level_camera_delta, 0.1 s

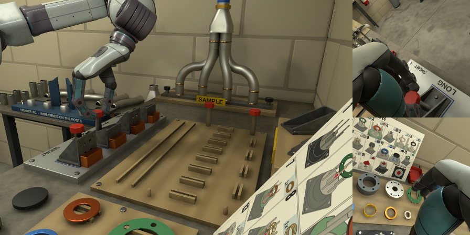R -342 -27 210, 0 100 0, 70 0 -71, 119, tips 21 -14 152, 30 130 154, 6 130 155. L -199 202 626, 1 100 -1, 72 0 70, 20, tips 22 -37 152, 33 -77 154, 8 -76 154. Base. Camera 295, 1 33 94, 100 -2 0

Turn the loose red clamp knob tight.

R500500500500500500500 L500500500501554500485t500480494i498511496m500510496 B500500500
